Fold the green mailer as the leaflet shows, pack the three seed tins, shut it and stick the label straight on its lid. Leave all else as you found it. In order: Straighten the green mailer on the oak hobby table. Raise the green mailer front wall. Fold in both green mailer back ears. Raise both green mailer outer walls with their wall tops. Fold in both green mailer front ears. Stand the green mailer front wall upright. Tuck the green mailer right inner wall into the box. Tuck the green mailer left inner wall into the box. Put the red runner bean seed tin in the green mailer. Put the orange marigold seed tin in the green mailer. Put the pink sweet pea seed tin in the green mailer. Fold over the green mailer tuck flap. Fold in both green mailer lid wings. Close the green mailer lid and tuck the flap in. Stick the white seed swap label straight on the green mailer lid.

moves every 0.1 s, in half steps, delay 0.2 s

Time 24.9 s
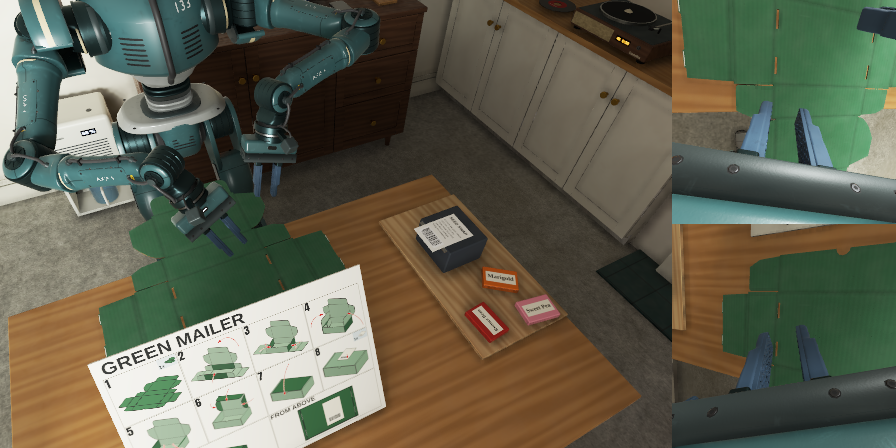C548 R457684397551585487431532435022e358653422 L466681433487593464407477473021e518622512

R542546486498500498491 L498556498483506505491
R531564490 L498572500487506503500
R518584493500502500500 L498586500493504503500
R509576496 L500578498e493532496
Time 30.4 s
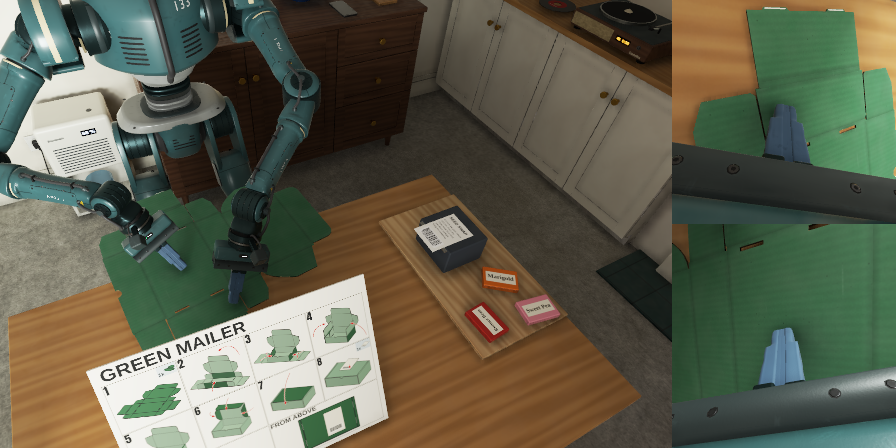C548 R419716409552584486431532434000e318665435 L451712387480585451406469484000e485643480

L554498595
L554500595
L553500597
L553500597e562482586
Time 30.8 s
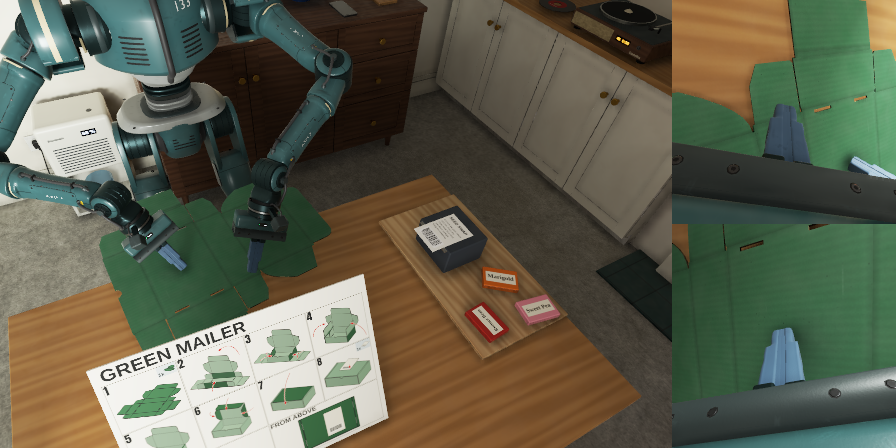C548 R419716409552584486431532434000e317664434 L461708404480585450407468483000e503636492

L553502597
L554502595
L551508590
L543516576
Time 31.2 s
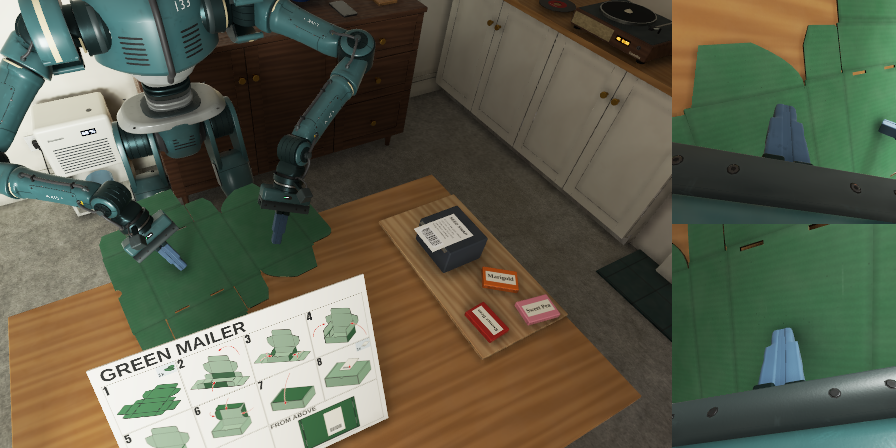C548 R419716409552584486431532434000e317664434 L472708425480585451407468483000e516634510

L527528548
L512536521500500498500
L503540505
L500536500
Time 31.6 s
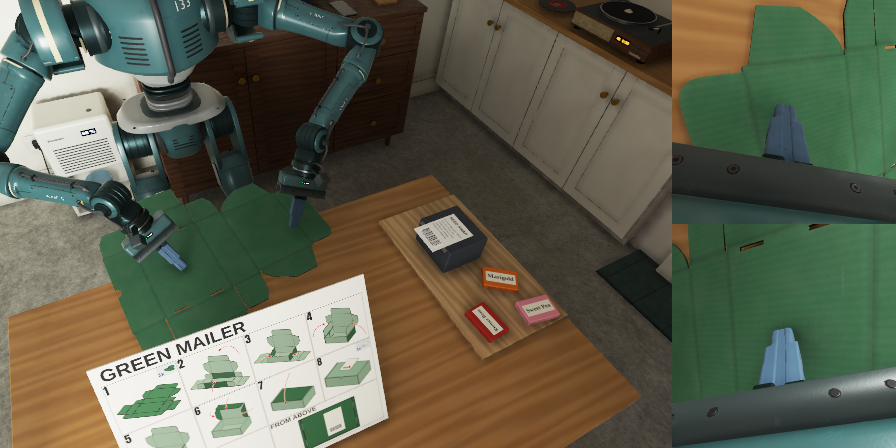C548 R419716409552584486431531434000e317664434 L480712439480584450407468484000e522633526

L500522498
Le499496494
hold
hold
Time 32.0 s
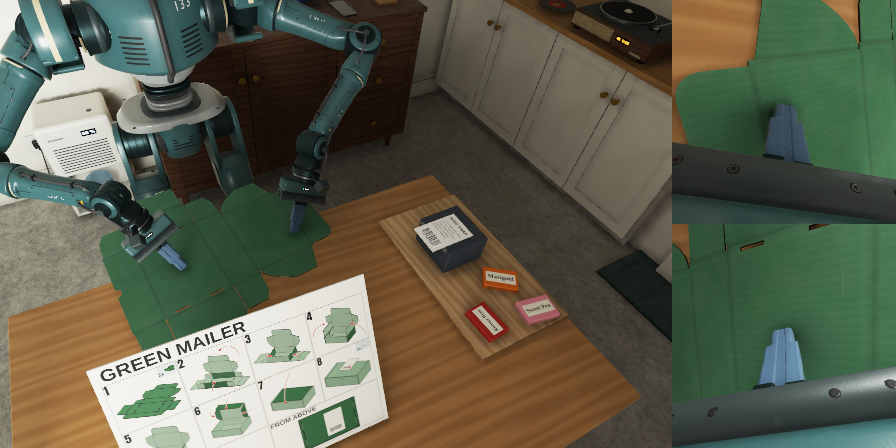C548 R419716409552584486431531434000e318664434 L480717439480584450407468484000e521636526

R505510505 L517510477
R511510508 L533510458
R516510510 L542512445
R518510512 L541512443
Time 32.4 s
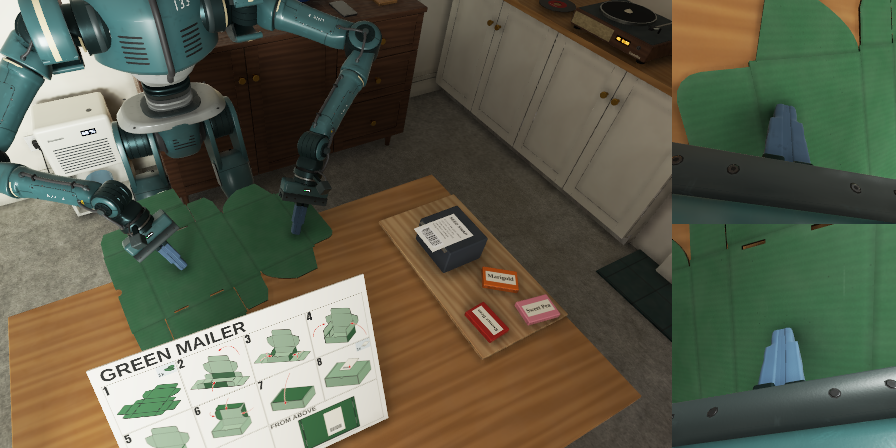C548 R419716410552584486431531434000e318664434 L482716436480584450407468484000e521635525

R518510514 L537512442
R517510516 L533512441
R515510515 L529510441
R517510516 L525512438
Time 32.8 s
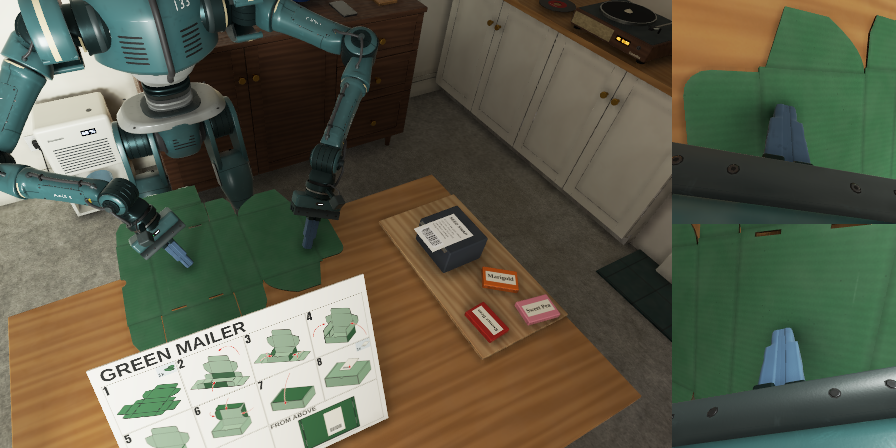C548 R423716411552584486431531434000e320665434 L489716425480585450406469484000e519635517

R517510516 L520512435
R517510516 L515512436
R517512516 L510512435502500502500e460516445
R519512516 L506512434
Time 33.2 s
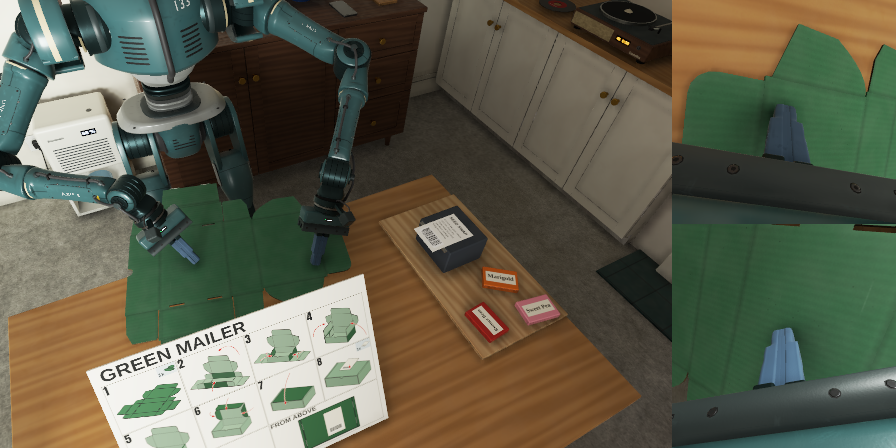C548 R426716414552584486431531434000e323667434 L495716412481585451406469483000e514638508

R519512516 L502512431
R517510516 L497512436
L494512460
hold
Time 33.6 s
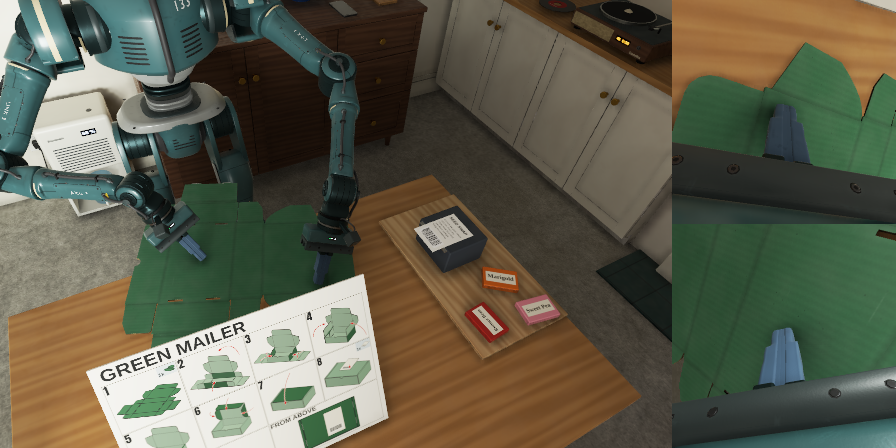C548 R429716417552584486431531435000e326668434 L496716399480585451407469483000e505642497

hold
R502510502
R501502504 L496502497
R497468505 L496466501
R487432505507498497510 L494426507498504502510
